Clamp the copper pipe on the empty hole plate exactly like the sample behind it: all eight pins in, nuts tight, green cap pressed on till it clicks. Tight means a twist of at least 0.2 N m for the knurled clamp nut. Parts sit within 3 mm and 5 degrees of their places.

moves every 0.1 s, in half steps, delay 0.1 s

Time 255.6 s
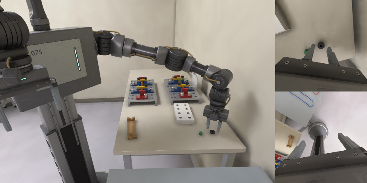C525 R430557337500600500429500429110e391484290 L593644422500600500582500443040e545552452

L501510502
L499520503
L499526503
L500526500
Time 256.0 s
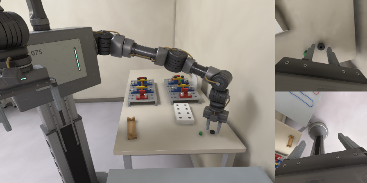C525 R430557337500600500429500429110e391484290 L593647423500600500582500443040e545554451

L500516500
hold
hold
L500500500500498500460
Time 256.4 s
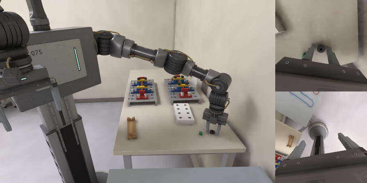C525 R430557337500600500429500429110e391484290 L593650423500600500582500443040e544556448

hold
L500500500500500500500
hold
hold
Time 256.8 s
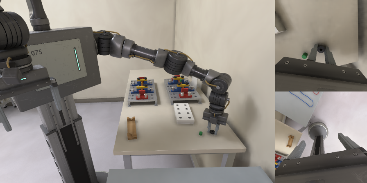C525 R430557337500600500429500429110e391484290 L593650423500600500582500443024e544556448

hold
L490486507500494500500
L478472517501488502500
L456460539498480501500
L436456559498474501500
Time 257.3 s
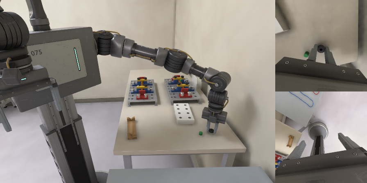C525 R430557337500600500429500429110e391484290 L591647424500600501584500446024e545554455

L419454580500464500500
L408458590499456503500
L403464593499448503500
L403468593499442503500
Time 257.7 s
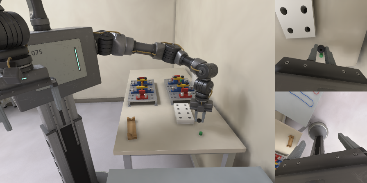C525 R430556337500600500429500429110e391485290 L576639438501600500595499468024e543550485

L404470595499432503500
L403472600499424503500
L404474602499418503500
L406476601499414503500
